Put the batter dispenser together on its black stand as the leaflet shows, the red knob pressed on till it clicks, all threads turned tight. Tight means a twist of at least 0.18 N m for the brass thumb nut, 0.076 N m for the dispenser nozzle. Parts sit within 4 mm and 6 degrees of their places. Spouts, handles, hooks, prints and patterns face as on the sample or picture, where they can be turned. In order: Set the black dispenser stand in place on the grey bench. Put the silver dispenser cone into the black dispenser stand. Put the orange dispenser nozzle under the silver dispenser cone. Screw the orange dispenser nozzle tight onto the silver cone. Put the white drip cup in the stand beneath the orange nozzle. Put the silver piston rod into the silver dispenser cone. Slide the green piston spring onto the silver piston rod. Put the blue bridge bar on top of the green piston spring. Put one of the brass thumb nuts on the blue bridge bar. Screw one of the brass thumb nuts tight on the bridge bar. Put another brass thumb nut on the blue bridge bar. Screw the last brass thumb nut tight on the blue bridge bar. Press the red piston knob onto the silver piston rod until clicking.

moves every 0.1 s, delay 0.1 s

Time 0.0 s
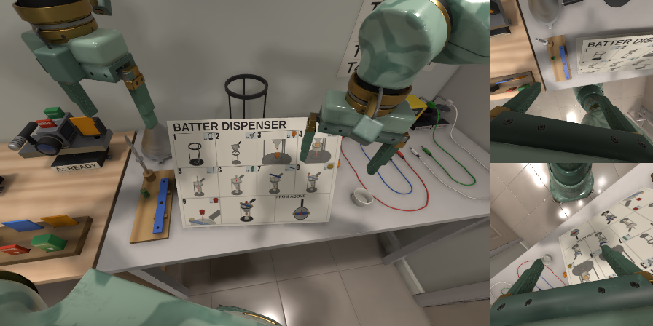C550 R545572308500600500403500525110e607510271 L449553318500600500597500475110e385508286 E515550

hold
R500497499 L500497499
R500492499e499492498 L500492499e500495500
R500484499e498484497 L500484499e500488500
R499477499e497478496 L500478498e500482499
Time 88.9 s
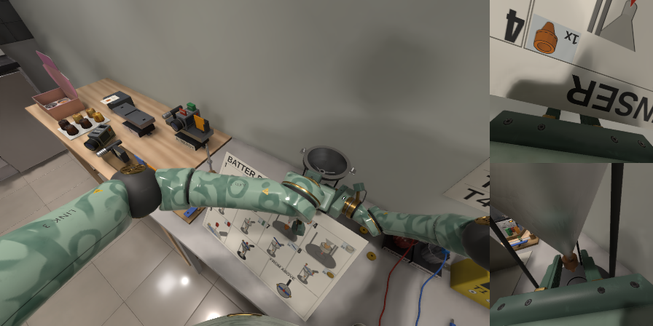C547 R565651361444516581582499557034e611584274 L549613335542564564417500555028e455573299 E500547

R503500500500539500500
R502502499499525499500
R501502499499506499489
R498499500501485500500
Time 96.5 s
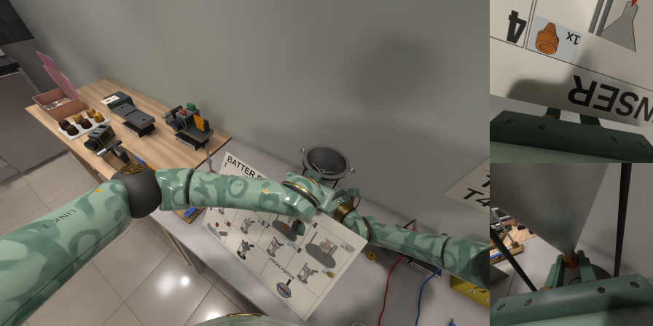C547 R565651360442516580581499558025e611586272 L549613335542564564417500555028e455573299 E500547

R498501498498482499500
R500500500499500499509
R502500501500519500500
R502500502500531500500
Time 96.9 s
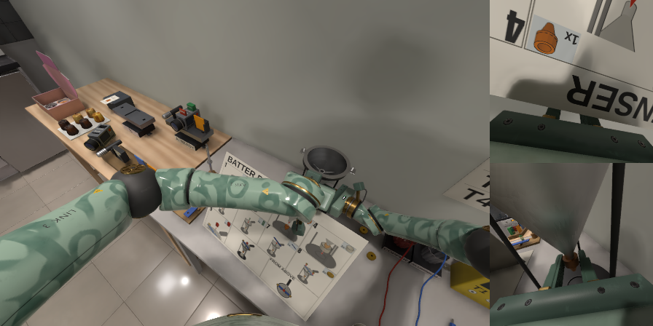C547 R565651360440517578579500561034e610585273 L549613335542564564417500555028e455573299 E500547

R501499501500535500500e502524466
R502499500500535500500
R502501499499526500500
R502502499499511499489
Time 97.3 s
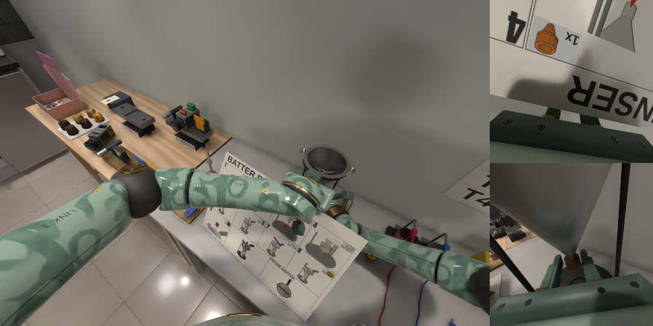C547 R566651361482518597598500519034e608596261 L549613335542564564417500555028e455573299 E500547

R500499500501492500500
R498499500501475500500e514477519
R498499499500467500500
R499500498499464500497
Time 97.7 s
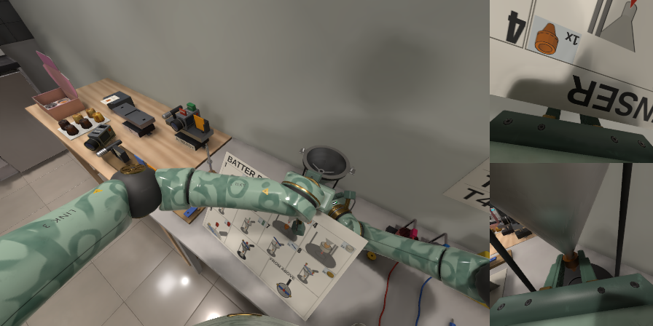C547 R565651361456516588589499545025e611589267 L549613335542564564417500555028e455573299 E500547

R498501497499466500500
R498501498498478499500
R500500500498496499510
R501500501500516500509
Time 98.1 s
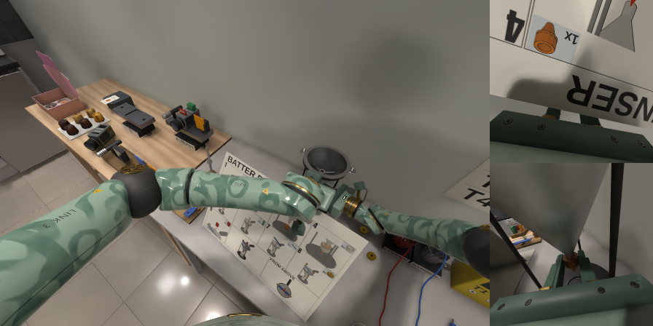C547 R564651360432517571572500570031e608584276 L549613335542564564417500555028e455573299 E500547

R502499501501530500500
R502499500500535500500e504523464
R502499501500535500500
R502501500499528500500
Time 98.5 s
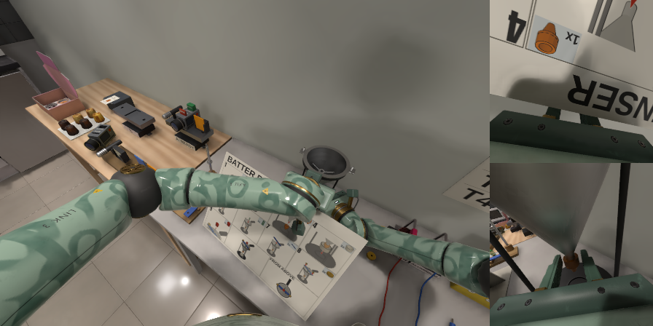C547 R565651361472516594596500529034e610594263 L549613335542564564417500555028e455573299 E500547

R502502499499515499500
R500500499500498500488
R498499500501481500500e513481515
R498499500501470500500
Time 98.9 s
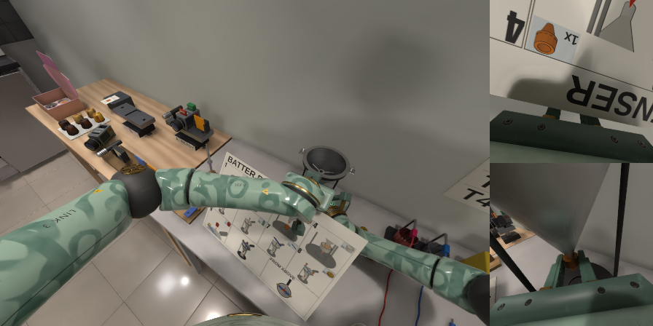C547 R565651361472517594596499529025e610594263 L549613335542564564417500555028e455573299 E500547

R499500499500466500500
R499501498498467500500
R499501497498476500500
R499500498498486500500
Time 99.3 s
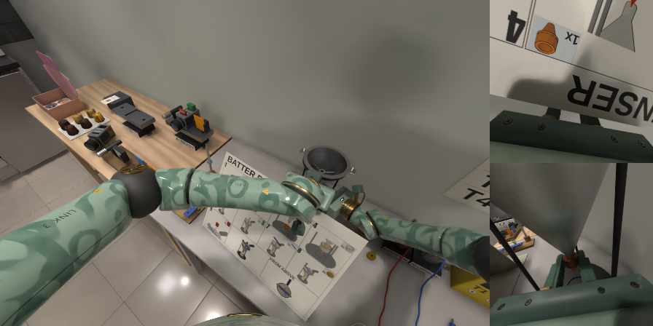C547 R564651360434517573574499567025e609585274 L549613335542564564417500555028e455573299 E500547

R499500499499494499500
hold
hold
hold
R501499501500515500509
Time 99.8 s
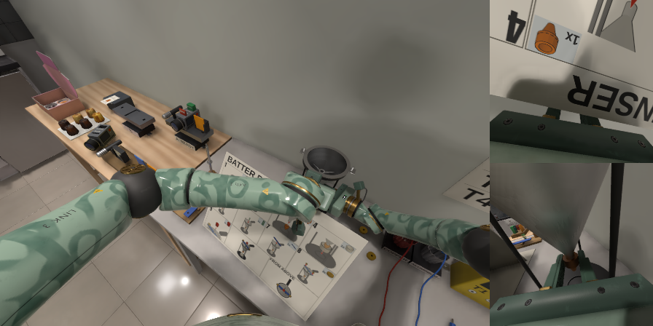C547 R564651360431517570571500571025e608585276 L549613335542564564417500555028e455573299 E500547

R502499502501530500500
R502499500500535500500
R502499500500535500500e491531465
R503500500500529500500
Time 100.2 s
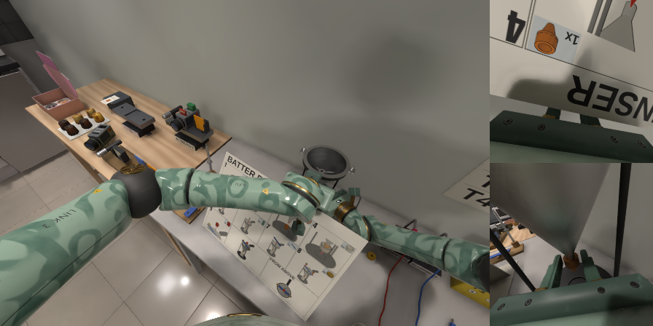C547 R565650361464517592593500536034e610594262 L549613335542564564417500555028e455573299 E500547

R502502499499516500500
R500500499500500500489
R498498500501482500500
R498499499500470500497
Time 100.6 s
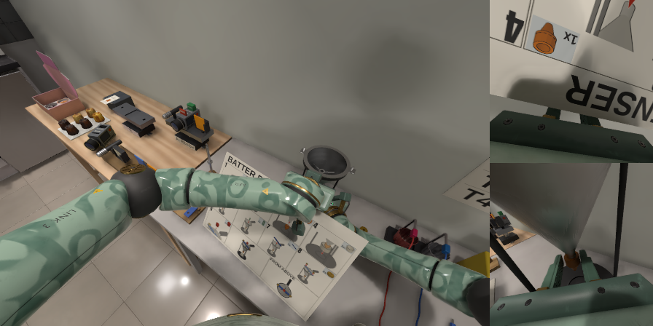C547 R565651361477517596597500523025e610595261 L549613335542564564417500555028e455573299 E500547

R498500499499467500500
R499500498499466500500
R499501498498472500500
R499501498498485499500
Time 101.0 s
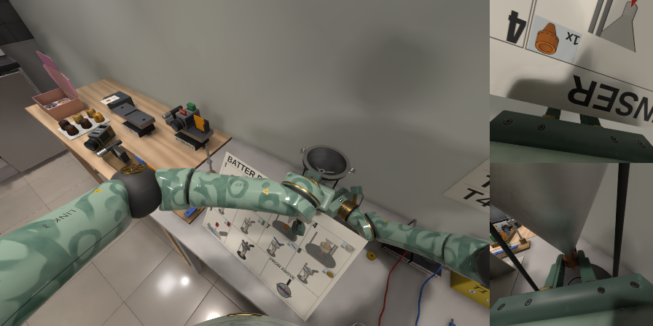C547 R565651360436516575576499565025e609586274 L549613335542564564417500555028e455573299 E500547

R499500500499503500509
R501499502500521500500
R502499501501532500500
R502499500500534500500
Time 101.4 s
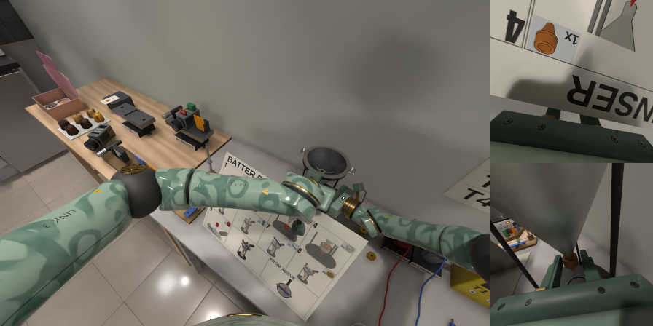C547 R565651361446517583584500555034e611589267 L549613335542564564417500555028e455573299 E500547

R502499500500533500500e485533466
R502501499500525499500
R502502499499512499489
R500500500500494500500
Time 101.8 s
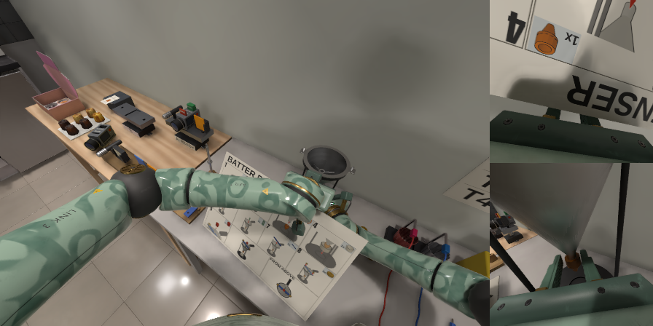C547 R566651361483518597598500517034e607599257 L549613335542564564417500555028e455573299 E500547

R498499500501478501500
R498499499500470500500
R498501498499467500500
R499501498499466500500
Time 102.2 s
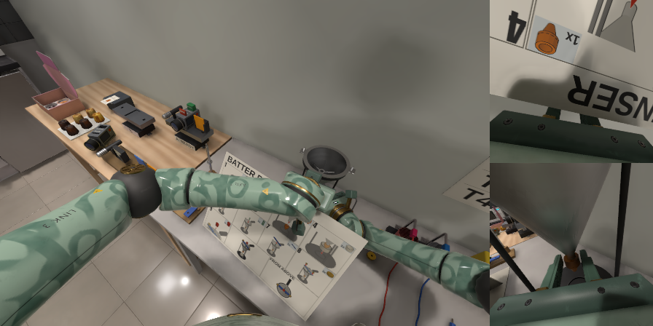C547 R565651361454516587588499547025e611589268 L549613335542564564417500555028e455573299 E500547

R499500498498474499500
R499500498498488499509
R500501500499507500500
R502500501500524500500
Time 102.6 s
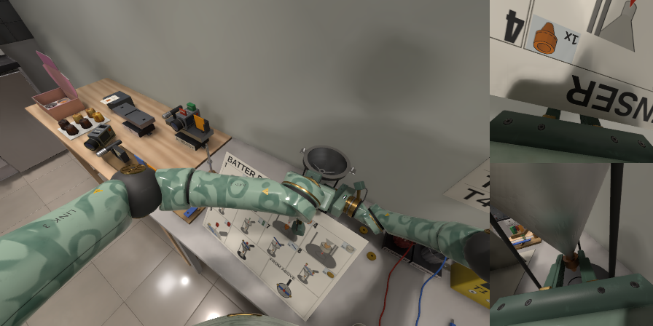C547 R564651360432517571572500569034e609586273 L549613335542564564417500555028e455573299 E500547

R502499501500532500500
R502499501500533499500
R502500500500532499500e480534465
R503501499500523500500
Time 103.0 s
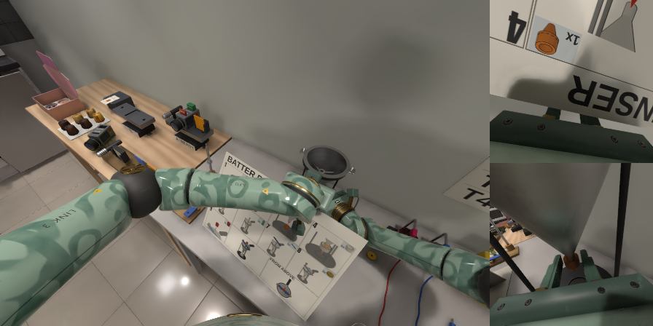C547 R565650361470517594595500531034e607598258 L549613335542564564417500555028e455573299 E500547

R502501499499510500488
R499499500500493500500
R498499500501478500500
R498499499500470500500
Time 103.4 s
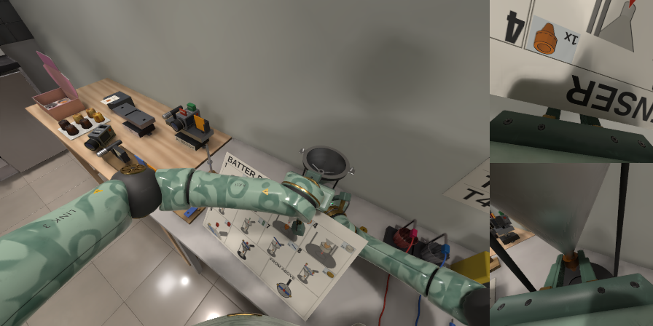C547 R565651361474517595597500526025e609596259 L549613335542564564417500555028e455573299 E500547

R498500498499467500500
R499500498499466500500
R499501498498474500500
R499500499498488500509
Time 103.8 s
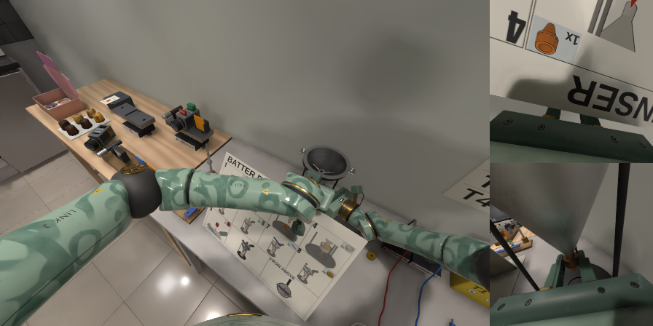C547 R565651360434517573574499567025e609586274 L549613335542564564417500555028e455573299 E500547

R500500500500507500500
R502500501501525500500
R502500501500533500500
R501499501499533499500
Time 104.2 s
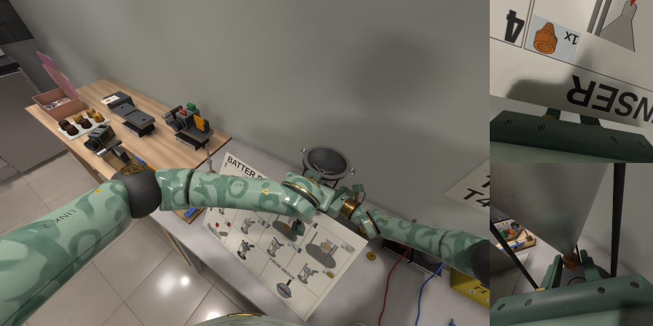C547 R565651361449516584585500552034e611591265 L549613335542564564417500555028e455573299 E500547

R501499500500531499500
R503501499500522500500
R503501498499510500489
R500499500500494500500
